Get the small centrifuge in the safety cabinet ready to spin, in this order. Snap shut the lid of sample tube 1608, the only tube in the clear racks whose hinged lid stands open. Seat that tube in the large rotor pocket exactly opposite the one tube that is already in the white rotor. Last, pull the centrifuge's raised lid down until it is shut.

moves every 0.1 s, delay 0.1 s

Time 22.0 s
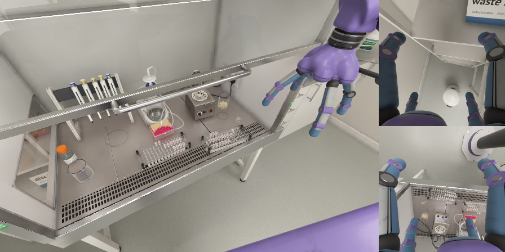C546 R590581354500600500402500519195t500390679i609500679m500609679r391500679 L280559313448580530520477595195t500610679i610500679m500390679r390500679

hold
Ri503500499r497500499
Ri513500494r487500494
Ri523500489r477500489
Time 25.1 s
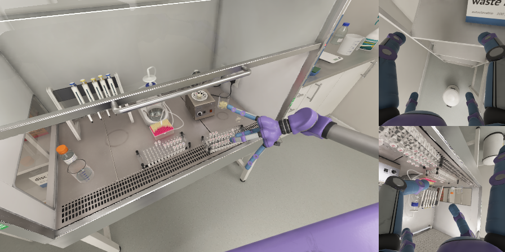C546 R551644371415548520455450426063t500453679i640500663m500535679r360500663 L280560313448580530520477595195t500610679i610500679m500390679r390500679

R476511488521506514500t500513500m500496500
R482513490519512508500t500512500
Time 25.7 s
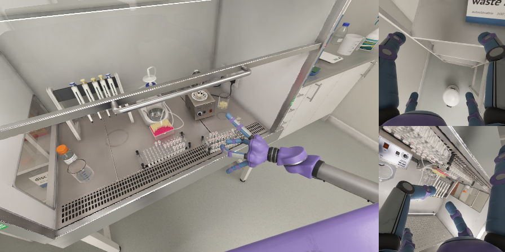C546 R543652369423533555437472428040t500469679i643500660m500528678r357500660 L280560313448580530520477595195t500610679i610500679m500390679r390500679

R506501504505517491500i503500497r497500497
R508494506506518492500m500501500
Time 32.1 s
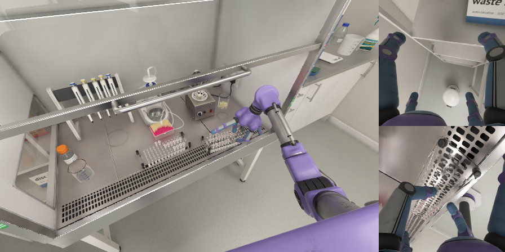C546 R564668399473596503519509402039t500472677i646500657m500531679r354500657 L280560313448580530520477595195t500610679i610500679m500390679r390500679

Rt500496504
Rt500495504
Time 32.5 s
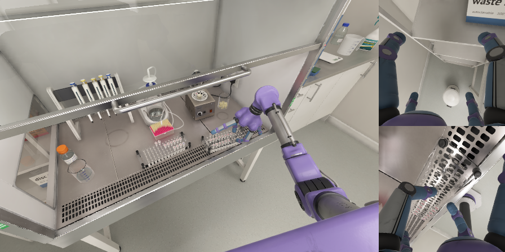C546 R564668399473596504519509402040t500471677i646500657m500531679r354500657 L280560313448580530520477595195t500610679i610500679m500390679r390500679

R501524494t500494505
R501525493t500494505
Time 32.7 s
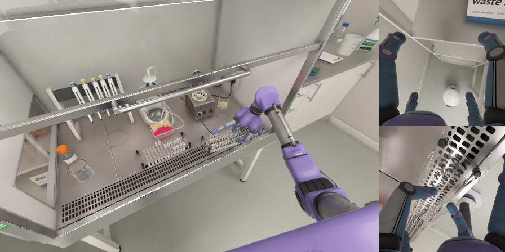C546 R564668399473596504519510402039t500471677i646500657m500531679r354500657 L280560313448580530520477595195t500610679i610500679m500390679r390500679

R501525494t500493505
R501525494
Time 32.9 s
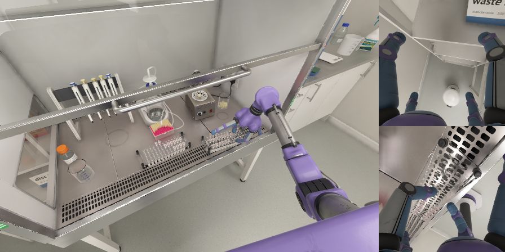C546 R564668399473596505519511402039t500472677i646500657m500531679r354500657 L280560313448580530520477595195t500610679i610500679m500390679r390500679

Rt500492505
Rt500491506
R501520495
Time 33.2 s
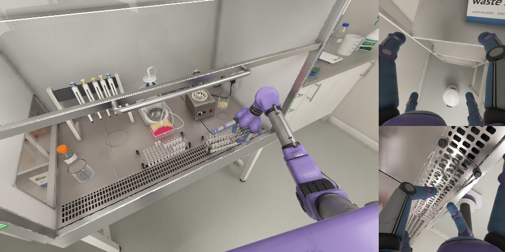C546 R564668399473596505519511402039t500472677i646500657m500531679r354500657 L280560313448580530520477595195t500610679i610500679m500390679r390500679

R502510496t500490506
R502502499t500502502m500495500
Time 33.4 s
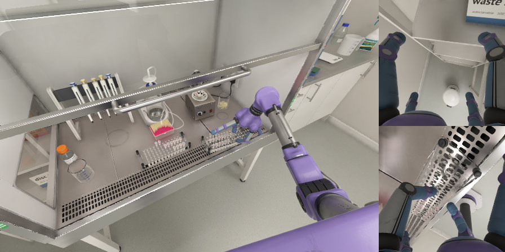C546 R565668399473596505519510402041t500470679i646500657m500531679r354500657 L280560313448580530520477595195t500610679i610500679m500390679r390500679

R501496502t500507500
R499493506495496499500t500508498m500495500
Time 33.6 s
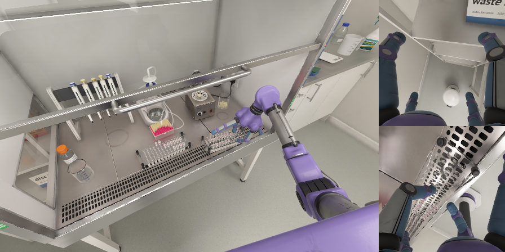C546 R565667398474596502519507402039t500470681i646500657m500529679r354500657 L280559313448580530520477595195t500610679i610500679m500390679r390500679

R497493510496489499500t500506497i499500501m500496498r501500501
R496497513497483499500t500501499i500500501m500498500r500500501
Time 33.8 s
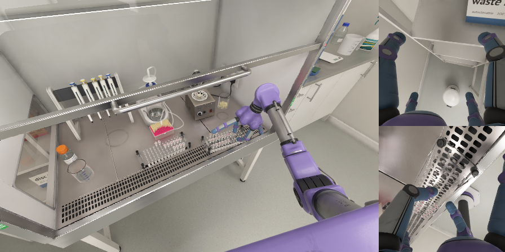C546 R565666400474597498523504403030t500476679i646500657m500526679r354500657 L280559313448580530520477595195t500610679i610500679m500390679r390500679

R497501515498481499500
R497503514498481499500
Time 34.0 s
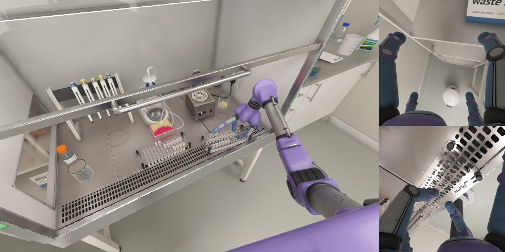C546 R564666402475597493536502407028t500477678i646500657m500524679r354500657 L280560313448580530520477595195t500610679i610500679m500390679r390500679

R498506511499482498500
R498507507499485498500
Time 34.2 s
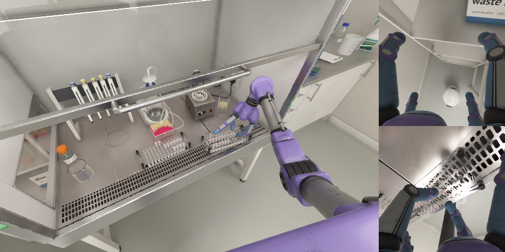C546 R563666405477597488549501413029t500476679i645500658m500524679r355500658 L280560313448580530520477595195t500610679i610500679m500390679r390500679

R499504503500492499500i501500499r499500499
hold
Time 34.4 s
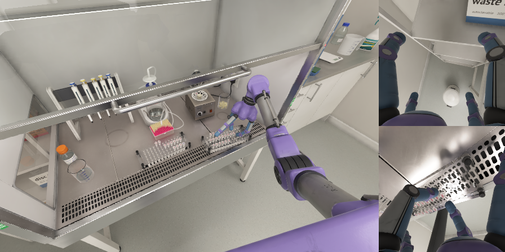C546 R563668406479597485557500418029t500476679i645500659m500524679r355500659 L280560313448580530520477595195t500610679i610500679m500390679r390500679

hold
Ri502500498r498500498
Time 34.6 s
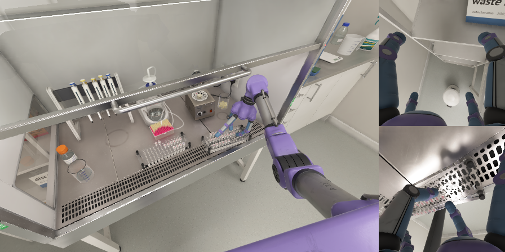C546 R563668406479597485558500418029t500476679i644500659m500524679r356500659 L280559313448580530520477595195t500610679i610500679m500390679r390500679

R500501500t500501500i501500499m500497499r499500499
R501504500t500502499i499500501m500496498r501500501
